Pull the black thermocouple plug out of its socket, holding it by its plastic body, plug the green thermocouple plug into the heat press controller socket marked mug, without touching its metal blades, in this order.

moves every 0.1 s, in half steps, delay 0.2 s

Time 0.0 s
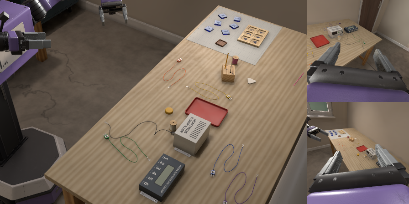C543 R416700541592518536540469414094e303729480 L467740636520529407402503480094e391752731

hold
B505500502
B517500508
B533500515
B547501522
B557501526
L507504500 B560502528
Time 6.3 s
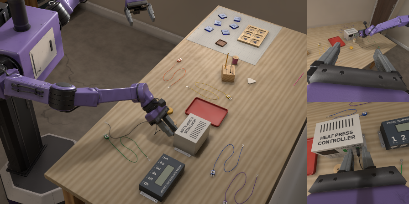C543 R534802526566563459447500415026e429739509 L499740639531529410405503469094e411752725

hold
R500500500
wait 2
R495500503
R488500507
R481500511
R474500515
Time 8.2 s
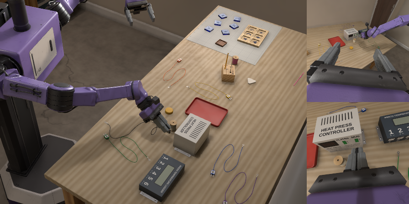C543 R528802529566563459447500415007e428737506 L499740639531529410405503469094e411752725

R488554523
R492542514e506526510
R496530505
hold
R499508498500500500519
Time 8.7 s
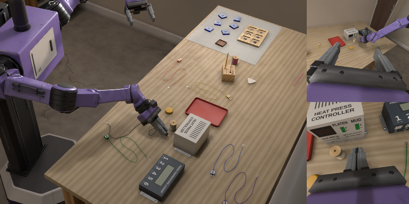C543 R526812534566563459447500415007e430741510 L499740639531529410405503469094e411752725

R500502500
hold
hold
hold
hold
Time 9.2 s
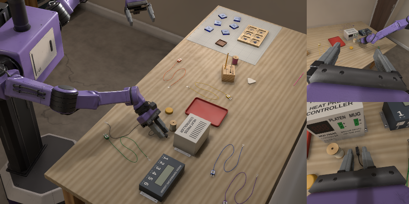C543 R526814534566563459447500415026e430743510 L499740639531529410405503469094e411752725

hold
hold
R491474505
R480448509501500502524
R469422511504502507500e486448476
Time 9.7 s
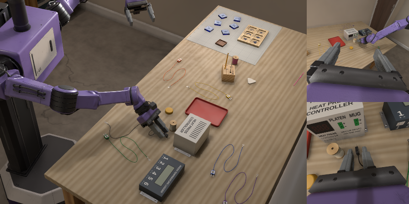C543 R526814534566563459447500415026e430743510 L499740639531529410405503469094e411752725

R461414509509506516500e481446472
R454412504517512525500e478446471
R445418497521514532500e475448468
R436438493525516534500e475456468
R429462493526516536500e473470465
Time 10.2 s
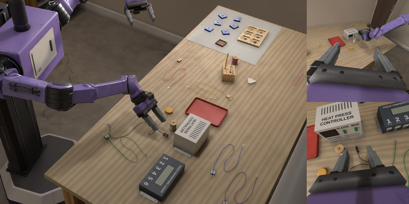C543 R520800536561569460445500416050e427733505 L499740639531529409405503469094e411752725

R422486490528516537500e473484462
R418500486528516537500e471490459
R414510483530516536500e469496455
R414512483530516536500e467498455
R412514484532516535500e466504453
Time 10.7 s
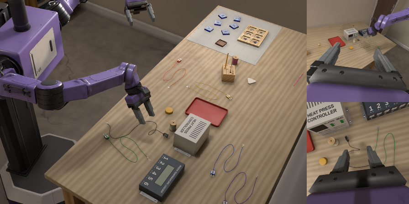C543 R505792534537588470436501423050e422727498 L499740639531529409405503469094e411752725

R413512486532516535500e463506452
R412512484533516532500
R411512487533516532500
R413512486533516532500
R413514486535516533500
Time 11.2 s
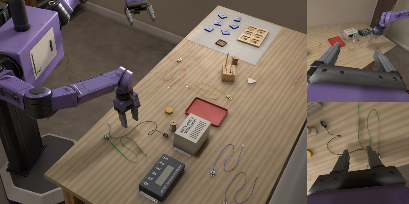C543 R487795531513598488428501431050e414727487 L499740639531529409405503469094e411752725

R414522488534516531500
R419530492533514529500e452534456
R441524495524510521500
R468514498514506513500
hold
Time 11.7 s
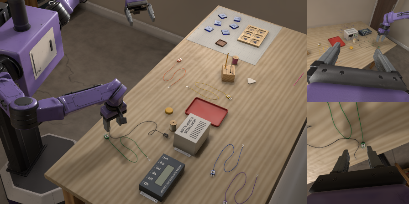C543 R469798528492599512420500440050e404731478 L499740639531529409405503469094e411752725

hold
hold
R498522501500500500472
R497544499500502500500
R497562502
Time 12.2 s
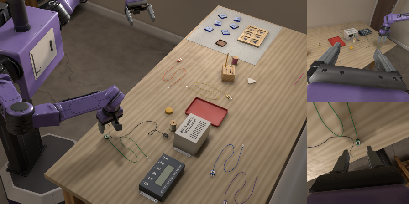C543 R465800528487597518419500442050e401733476 L499740639531529410405503469094e411752725

R498562501
R498552501500502500500
R498540501
hold
R500510500
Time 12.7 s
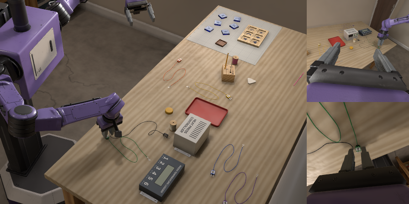C543 R465811528486597518418499443022e403737476 L499740639531529410405503469094e411752725

hold
hold
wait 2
R500504500500498500500
R500508500
R498512501
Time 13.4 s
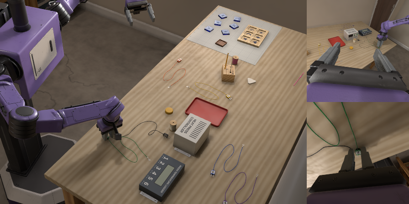C543 R465814528487597518418500443022e403738476 L499740639531529410405503469094e411752725

R500512500
R500510500
R500508500
R500506500
R498506501
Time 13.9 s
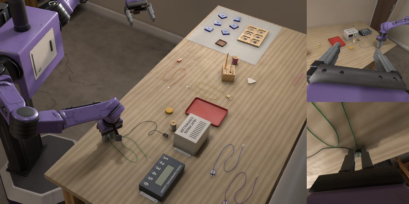C543 R465816528487597518418499442022e403739476 L499740639531529410405503469094e411752725

hold
R500500500
hold
hold
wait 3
R500500500500500500478
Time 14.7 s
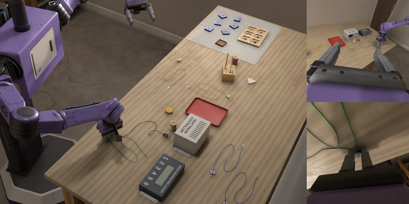C543 R465816528487597518418500442022e403739476 L499740639531529410405503469094e411752725

hold
hold
hold
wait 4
R500478500
R500456500
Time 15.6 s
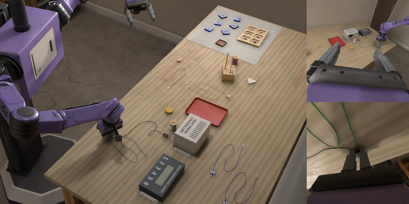C543 R465816528487597518418500442015e403739476 L499740639531529410405503469094e411752725

R504436500497512506500
R507430500494524513500
R512430500490536519500
R516434500490540522500
R522444501491540521500e530468531
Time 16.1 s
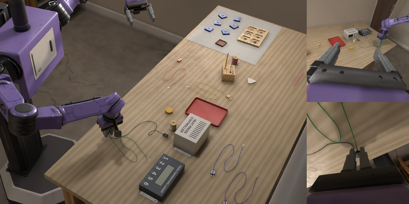C543 R465807528485597518415497447015e403734477 L499740639531529410405503469094e411752725

R524456502492540523500
R522470506497540523500
R519482505502542524500
R517490506505542525500
R517492506507540524500
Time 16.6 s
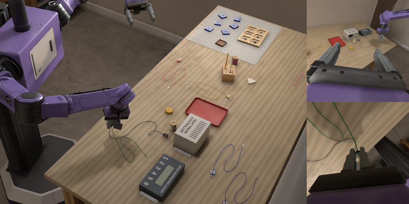C543 R469796529475595518406480474015e409727483 L499740639531529410405503469094e411752725

R518494508507540524500
R518494508507540524500
R521496509507540524500
R523498508508540525500
R526500508507540524500
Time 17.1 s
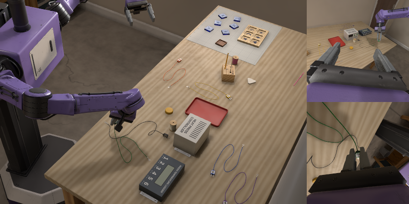C543 R473794530466589531407464501015e414727488 L499740639531529410405503469094e411752725

R526500508507542524500
R524500509507542524500e520524514
R524500509507542524500e519526512
R526500508508540525500e518530515
R526500508507540524500
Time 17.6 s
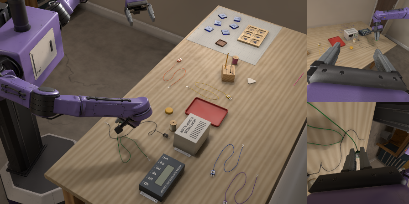C543 R478794532462580546419447526015e419730492 L499740639531529410405503469094e411752725

R527498507507540524500
R527498507507540524500
R527498507509540523500
R527500507510540522500
R531498510516542516500
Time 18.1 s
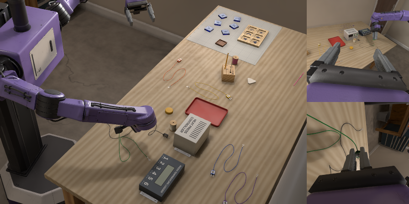C543 R484794534465571561440433543015e422735495 L499740639531529410405503469094e411752725

R531498510520542511500
R533496509525542507500
R533496509525540504500
R534496506525540504500
R535496508525542504500
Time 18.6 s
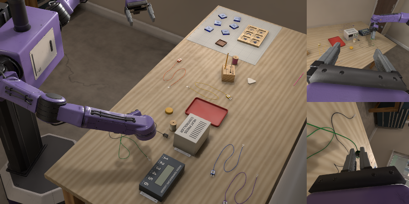C543 R490793536478559578463421549015e421739494 L499740639531529410405503469094e411752725

R535496505525542504500
R535498505525542504500
R534498503525542504500
R534496503526542505500
R534496503526542505500
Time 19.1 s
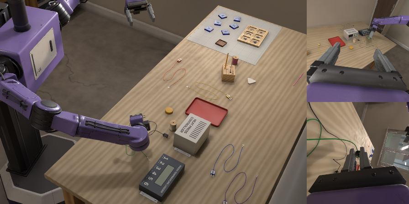C543 R498793537501543590479412542015e417743488 L499740639531529410405503469094e411752725

R533496501526540505500
R535498500524540505500
R534498499524540505500
R533500497524542505500
R533500497525542504500
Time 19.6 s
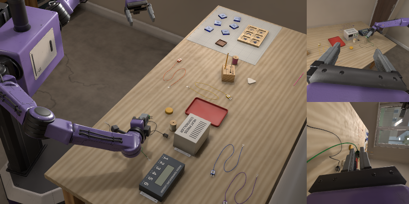C543 R505792538527526593494404529015e412746483 L499740639531529410405503469094e411752725

R538506494525542504500
R547512489526542501500
R561530481524542498500
R570544473521540492500
R566548471517532493500
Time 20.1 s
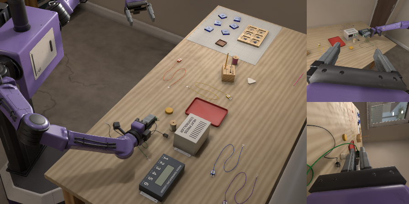C543 R513793537554511584503401512015e408752480 L499740639531529410405503469094e411752725

R555542471510522494500
R541530476505512497500
R532522479
R521514488
R510508494
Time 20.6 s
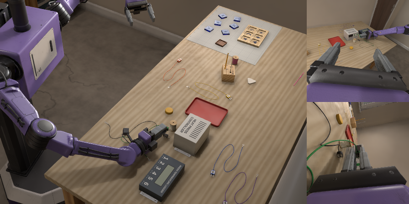C543 R525801531570500572500400500015e412764486 L499740639531529410405503469094e411752725

hold
hold
hold
R504500495
R507500492
R508500491
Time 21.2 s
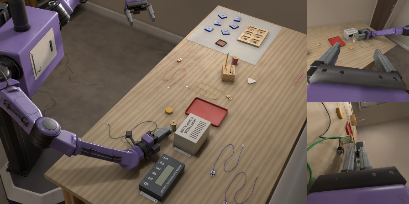C543 R528803530570500571500400500015e414766489 L499740639531529410405503469094e411752725

R508500493
R510500497
R509500499
R511500498500502500500
R508500498
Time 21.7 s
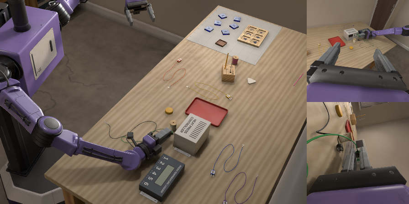C543 R529803528570500571500400500015e415766491 L499740639531529410405503469094e411752725

R509500495
R510500494
hold
hold
hold
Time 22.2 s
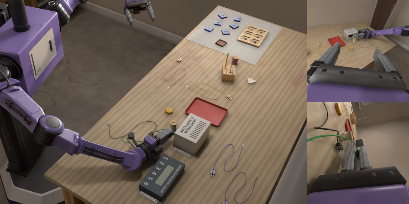C543 R531803528571500571500400500015e417766493 L498740639531529410405503469094e411752725

hold
R505500497
R509500495
R512500493
R516500491
R517500490
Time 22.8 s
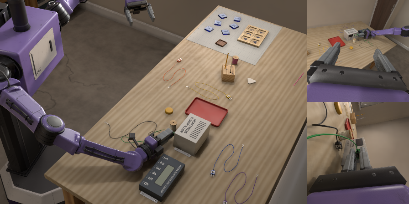C543 R531803527570500571500400500015e417767494 L498740639531529410405503469094e411752725

R519500489
R517500490
hold
hold
hold
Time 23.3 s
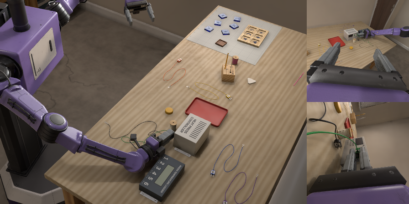C543 R532803527570500572500400500015e419768497 L498740639531529410405504469094e411752725

R507500496
R502500499
R500500500
hold
hold
hold
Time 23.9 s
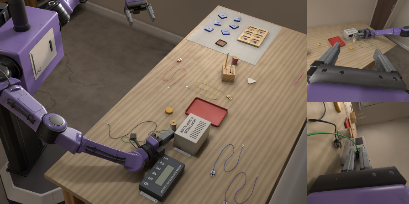C543 R533803527570500571500400500015e418767496 L499740639531529410405503469094e411752725

hold
R498500501
hold
hold
hold
R499500498500500500517
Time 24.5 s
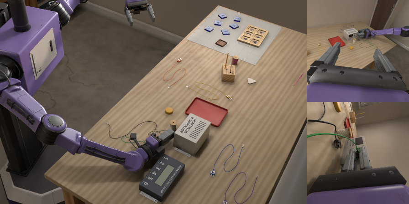C543 R533803527571500570500400500015e418767495 L499740639531529410405503469094e411752725

hold
hold
R497498499
R482498497
R463496492
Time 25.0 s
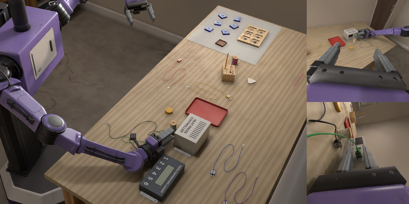C543 R532803527571500570500400500032e418767495 L499740639531529410405503469094e411752725

R450490490
R446480487
R450460490500498500500
R456438491
R461420493
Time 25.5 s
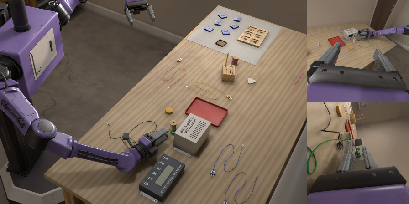C543 R524801525571500570500400500032e411764486 L499740639531529409405503469094e411752725

R464408493
R464406493
R466410494
R476436495
hold
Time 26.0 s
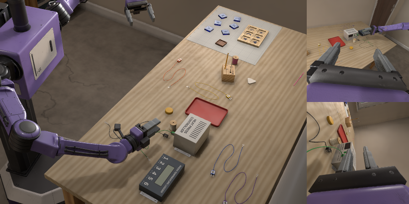C543 R516784523571500570500400500032e401754475 L499740639531529409405503469094e411752725

R497490499
hold
hold
hold
hold
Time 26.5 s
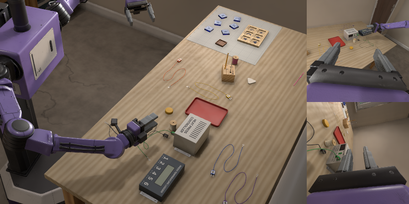C543 R514778523571500571500400500032e397750472 L499740639531529410405503469094e411752725

hold
hold
hold
hold
hold
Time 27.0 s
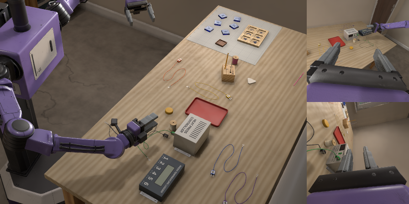C543 R514778523571500571500400500032e397750472 L499740639531529410405503469094e411752725

hold
hold
hold
hold
hold
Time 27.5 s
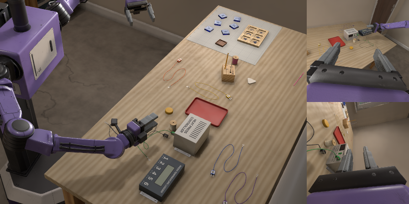C543 R514778523571500571500400500032e397750472 L499740639531529410405503469094e411752725

done
